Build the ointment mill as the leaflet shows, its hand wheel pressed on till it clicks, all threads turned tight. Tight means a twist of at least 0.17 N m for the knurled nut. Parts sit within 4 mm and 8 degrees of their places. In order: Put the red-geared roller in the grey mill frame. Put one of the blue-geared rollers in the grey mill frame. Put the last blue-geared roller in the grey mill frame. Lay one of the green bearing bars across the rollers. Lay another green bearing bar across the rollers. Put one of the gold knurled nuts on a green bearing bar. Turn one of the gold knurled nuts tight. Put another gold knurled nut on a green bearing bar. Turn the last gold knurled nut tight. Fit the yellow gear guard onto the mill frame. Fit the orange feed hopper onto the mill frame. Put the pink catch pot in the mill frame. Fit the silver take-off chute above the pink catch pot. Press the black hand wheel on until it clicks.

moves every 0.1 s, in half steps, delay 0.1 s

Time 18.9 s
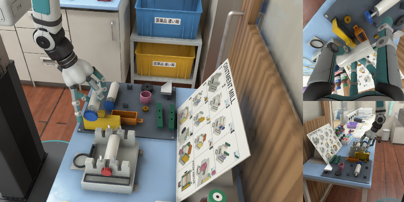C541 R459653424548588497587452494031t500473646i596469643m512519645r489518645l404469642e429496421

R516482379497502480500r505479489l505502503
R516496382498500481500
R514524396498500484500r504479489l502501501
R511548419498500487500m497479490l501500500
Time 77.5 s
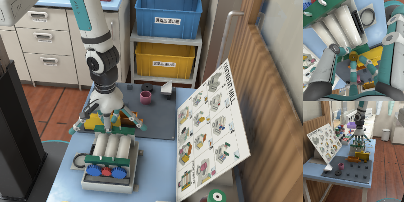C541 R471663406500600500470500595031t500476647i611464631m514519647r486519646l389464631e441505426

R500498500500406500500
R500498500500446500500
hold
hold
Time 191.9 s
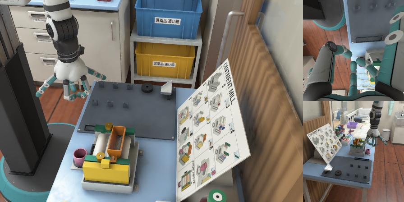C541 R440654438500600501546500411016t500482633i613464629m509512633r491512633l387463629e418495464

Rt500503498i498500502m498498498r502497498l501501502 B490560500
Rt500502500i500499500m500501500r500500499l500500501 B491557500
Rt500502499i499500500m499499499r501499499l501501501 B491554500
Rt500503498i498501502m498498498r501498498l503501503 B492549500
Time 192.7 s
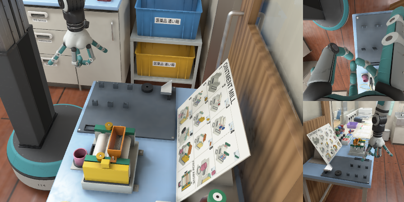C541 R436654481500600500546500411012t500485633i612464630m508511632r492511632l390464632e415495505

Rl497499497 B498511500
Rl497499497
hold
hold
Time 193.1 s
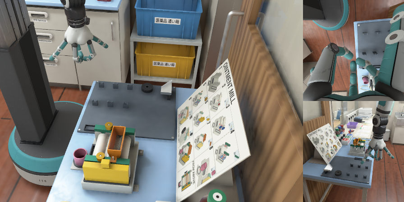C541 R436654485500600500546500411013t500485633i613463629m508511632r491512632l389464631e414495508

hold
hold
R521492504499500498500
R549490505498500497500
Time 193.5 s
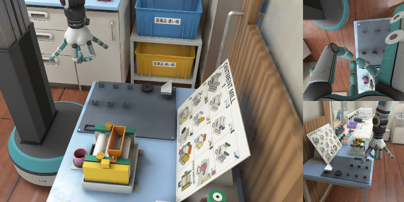C541 R436654485500600501546500411013t500485633i613463629m508511632r491512632l389464630e415495509

R579498505498500494500
R599510508497500492500
R610518507496500491500
R614522508496500491500
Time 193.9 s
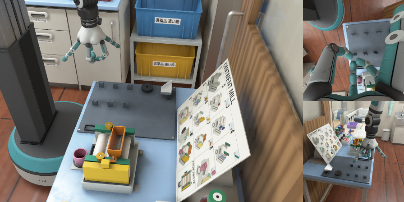C541 R455655486504600498546496411013t500485633i613463629m508511632r491512632l388464630e424499513

R614526508496500491500
R613528507496500491500
R613530507496500491500
R613532507496500491500
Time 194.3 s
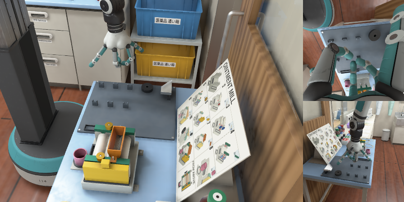C541 R480661488510599495545491411013t500485633i613463629m508511632r491512632l388464630e435510517

R610536507496500491500
R609538505496500491500
R605538506496500491500
R594538504496500491500
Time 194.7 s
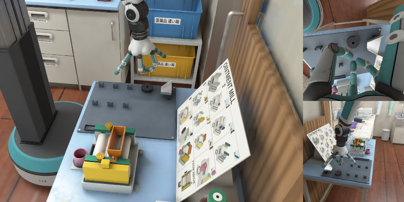C541 R504669489515599492544486412013t500485633i613463629m508511632r491512632l388464630e444525521

R570536502
R546530501499500496500
R522516499499500496500
hold
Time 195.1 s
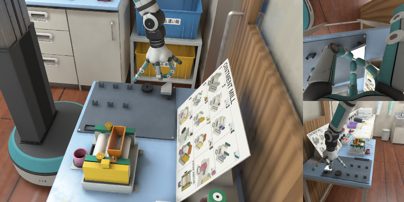C541 R518676489518598491544483412013t500485633i613463629m508511632r491512632l388464630e448535522

hold
R497498500
hold
hold
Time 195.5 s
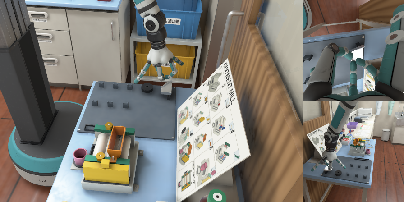C541 R518677489520598490544483412013t500485633i613463629m508511632r491512632l388464630e448536522

hold
R498498497
hold
hold
R498498501
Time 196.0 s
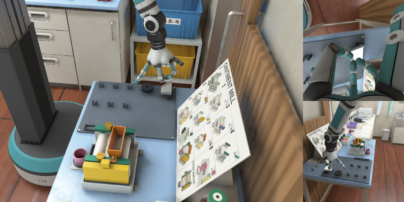C541 R518677489520598490544483412013t500485633i613463629m508511632r491512632l388464630e448536522

hold
R500508500
R504528499
R506542498
R506544498
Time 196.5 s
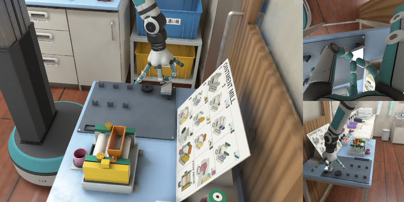C541 R519680489520598490544483412013t500485633i613463629m508511632r491512632l388464630e448539522

R503532498
hold
R499500498
hold
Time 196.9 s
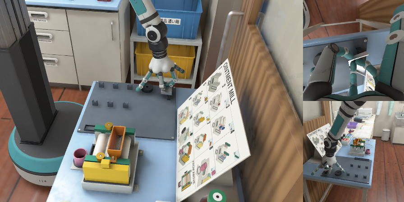C541 R520687488520598490544483412012t500485633i613463629m508511631r491512632l388464630e449547522

Rm501502502
R498500501
Rt500503500m499499501r502498500l499500499
Rt500505500m498497501r503496500
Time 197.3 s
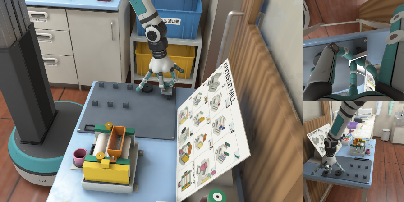C541 R520687488520598490544482412012t500485633i613463629m508511631r491512632l388464630e449547522

Rt500505500m498497501
Rt500505500m498497501r503496500l498499498
Rt500505500m497497501r504496500
Rt500500499r504496501
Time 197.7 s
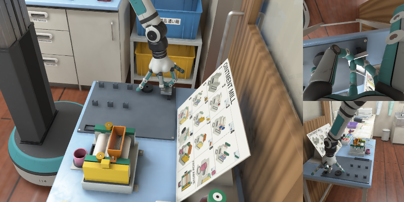C541 R520687488520598490544482412003t500491633i613463629m506507632r493508633l389464631e449547522

Rt500501499m500501500
Rt500504496i499501501m498499498r504498496l500500499
R498490501t500509494i494502505m496497495r505496493l503501502
R498466501t500510492m494494494r507494491l506502505
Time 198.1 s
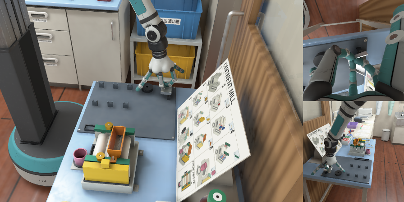C541 R520687488520598490544482412001t500491633i612463629m506506632r494506635l388464630e449547522

R493440490i494502505l506502505
R478420471t500509493i494502505l504502503
R458418449i494502505l503501502
R443426428i494502504
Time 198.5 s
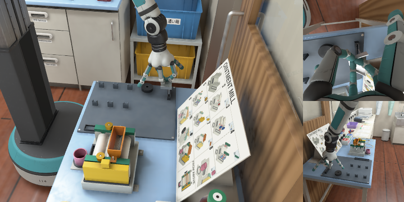C541 R518674484520598490544482412001t500493632i605466636m506507632r494506633l400468640e445532519

R435438414i494502504
R431446409i493502504l498499498
R430450408i493502504
R427452407i493502504l497499498
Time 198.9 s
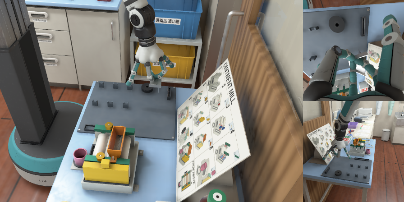C541 R504661466520598491544483412001t500493632i598468641m506507632r494507633l404469642e436522509

R427456407i493502504
R426460406
R426464406
R426466403
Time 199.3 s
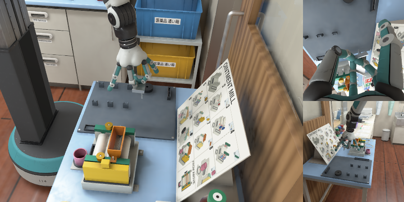C541 R488653445520598491544483412001t500493632i590471645m506507632r494507633l403468642e425517500

R426472403
R423480402
R423490402
R423500402
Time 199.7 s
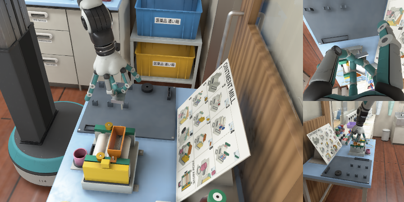C541 R475648426520598491544483412001t500493632i590471645m506507632r494507633l403468642e417518493

R426518406
R431538412
R442562426
R458582449
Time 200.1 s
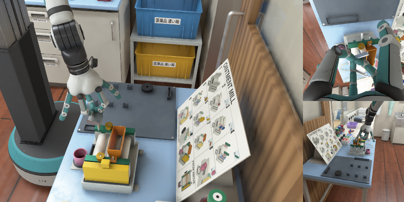C541 R458654403520598491544483412001t500493632i590471645m506507632r494507633l402468642e407534481

R475586471
R490572490
R497546500
R500518503
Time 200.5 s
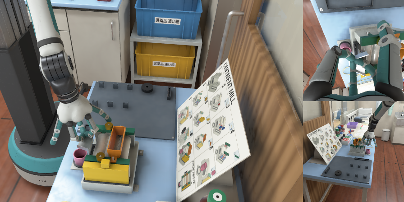C541 R453670398519598491544483412001t500493632i590471645m506507632r494507633l402468642e406549479

hold
hold
R497498502
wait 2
R498496504
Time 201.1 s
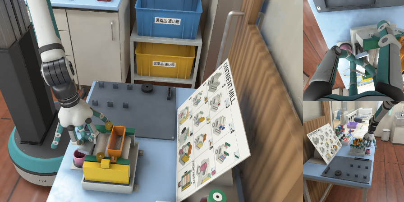C541 R453672397520598491544483412001t500493632i590471645m506507632r494507633l402468642e406551479

hold
hold
hold
R501500504497502502500
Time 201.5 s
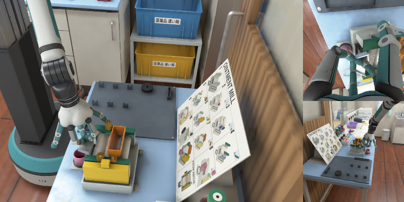C541 R453672398520598491544483412001t500493632i590471645m506507632r494507633l402468642e406551479

R502504506492502506500
R502506506492500506500
R498506504
R498506504497500500500
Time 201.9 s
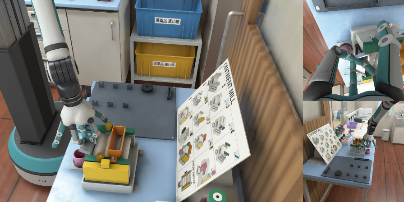C541 R454674398516598486544481412001t500493632i590471645m506507632r494507633l402468642e408550479

R498504504
R499500506
hold
R498498501503500500500
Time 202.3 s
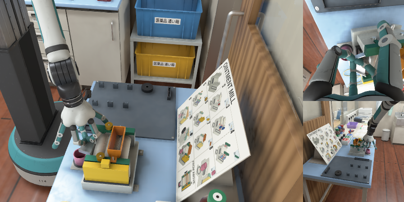C541 R454675399516598486544480412001t500493632i590471645m506507632r494507633l402468642e408550479

R497498500507500500500
R497502500509500498500
R499504498509500498500
R497506500
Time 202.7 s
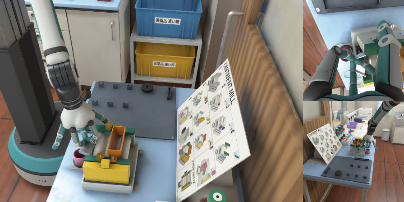C541 R454676398517598491544485411001t500493632i590471645m506507632r494507633l402468642e407555479

R498508501
R498506501500500500500
R498506501
hold
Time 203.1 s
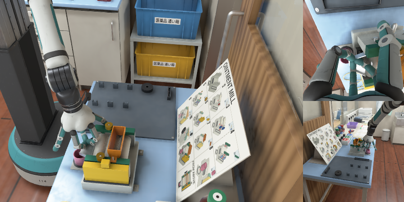C541 R454678398517598492544486411001t500493632i590471645m506507632r494507633l402468642e407559479

hold
R498498501
hold
hold
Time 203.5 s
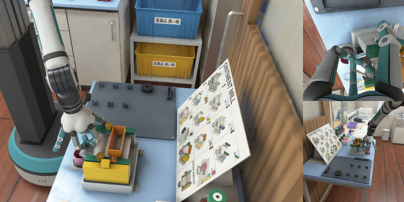C541 R454678398517598492544486411001t500493632i590471645m506507632r494507633l402468642e407559479

Rt500507495m495495495r505494494
Rt500502498m498498498r502498498l499500500
Rt500499500m500501500r500501500
Rr500501500
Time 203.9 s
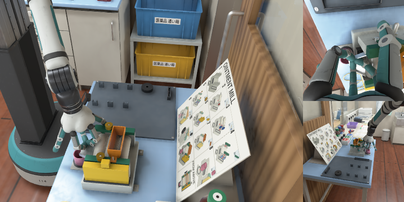C541 R454678398517598492544486411002t500492633i590471645m506507632r493507634l402468642e407559479

Rt500499500m501501500r500501500
Rt500499499m501502500r500501499l501500501
Rt500496499i502500499m503503500r499503499l500500501
Rt500494499i509497495m504506500r498504499l495498496
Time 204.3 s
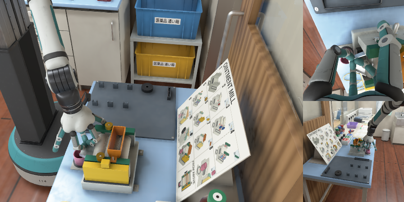C541 R453678398517598492544486411004t500491633i590471645m506507632r493508634l402468641e407559479

Rt500495500i513496492m504507501l492497494
R500498503i513496492m504508503r499502500l488496491
R500496503i513496491m505508504r500501500
R498482504i511496491l494498495
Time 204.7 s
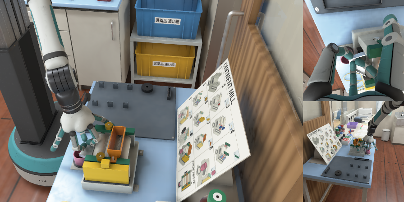C541 R453678398517598492543486411012t500485632i604466637m507511630r491511633l394465635e407559479

R495464504i508497493m505507504l496499497
R495432504i505498495m504504503l496499497
R494408505m499497500
R495402504m497495499l496499496
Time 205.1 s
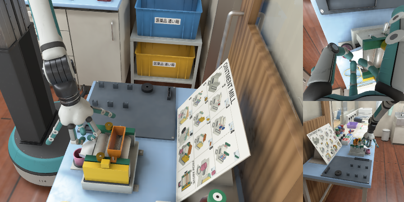C541 R453665398517598492544485411017t500485632i612464630m512517634r491511633l390464632e406545479

R497418502
R498452501
R498482501l496499496
hold
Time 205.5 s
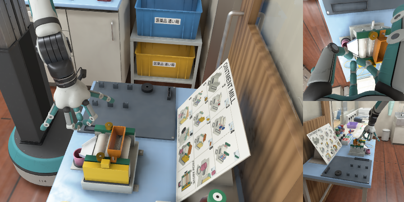C541 R453655398517598492544485411014t500485632i612463629m509512633r491511633l390465632e406536480

hold
Rt500497503i499500501m501502502r498503502l498499498
Rt500481512i493502506m511515512r489516512l504501503
Rt500456518i483506513m524533517r476533517l514504510
Rt500439513i477508515m536549513r465549513l521507513
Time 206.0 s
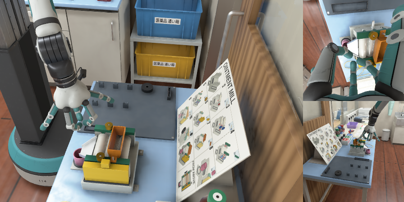C541 R453655398517598492544486411021t500481636i611464630m511515636r489515636l391465633e406536480

Rt500446503i479507512m533546504r467546504l519506510
Rt500464496m524533497r476534497
Rt500483496l504501500
hold
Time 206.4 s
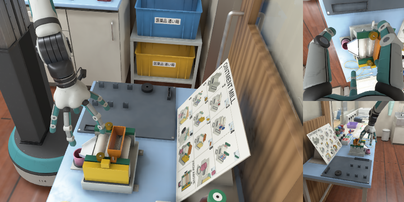C541 R453655398517598492544486411148t500417648i588471645m548566649r452566649l415472648e406536480

Rr498502499
R498496504t500503501i497501501m500499500r500500499l500500499
R509492521t500510500i494502501m497496500r502496500l504501500
R521488544501498502500t500513500i491503501m495494500r504494500l507502500
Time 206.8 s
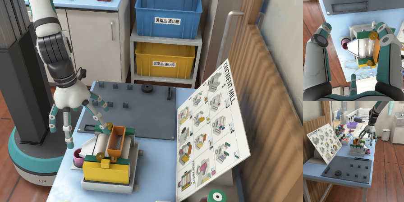C541 R453654399517598492544486411158t500412647i585472646m552572647r448572647l415472647e406534481

R537494572500496503500i490503500m494492500r506492500l509503500
R548504597498494504500t500507500i490503500m494492500r506491500l510503500
R555512609498494504500t500505500i490503500m494491500r507491500l510504500
R558516612501496504500t500504500i490503500m494491500r506491500l511504500
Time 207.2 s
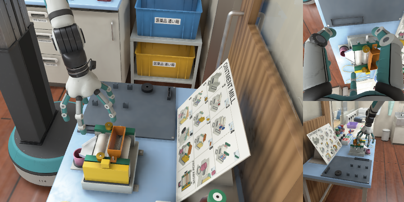C541 R461655415515599492547486413137t500425647i573476647m545562647r454562647l426476647e414524487

R558520612501496504500t500504500i490503500m494491500r507491500l511504500
R556524613500494503500t500505500i490503500m494491500r507491500l511503500
R555524612500494503500t500506500i490503500m494491500r507491500l511503500
R555526612501494504500t500508500i490504500m493491500r507491500l511503500
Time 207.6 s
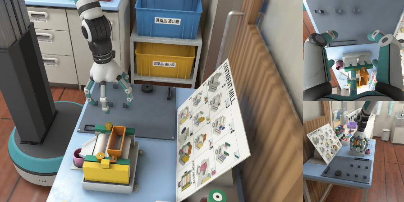C541 R474660439512599492550487415116t500430647i561480647m538552647r462552647l439480647e424521497

R558526612501494504500t500508500i490504500m493491500r507491500l511504500
R558530612500494503500t500509500i489504500m493491500r507491500l511504500
R558532609498494504500t500509500i489503500m493491500r507490500l511504500
R555534609498494504500t500508500i488503500m493490500r507490500l512504500
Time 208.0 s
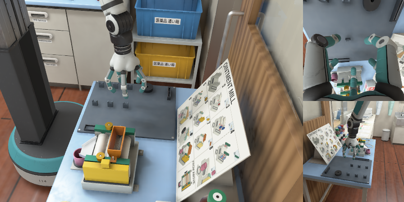C541 R486666463509599492554489417092t500440647i550484647m530542647r470542647l451484647e435522508

R554534604500496503500t500509500i489503500m494491500r506491500l510503500
R549536598500496503500t500510500i494502500m497495500r503495500l505502500
R539536578500496503500t500511500i496502500m498497500r502497500l504501500
R528534554t500511500
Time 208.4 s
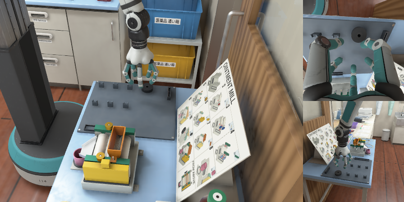C541 R498674485506599491557489419070t500452647i539487647m524533647r476533647l461488647e444528519

R513522528t500503499i493502498m496495498r504495498l506502498
R504506509502498499500t500501500i499500500m499499500r500499500l501500500
Rt500502500
hold
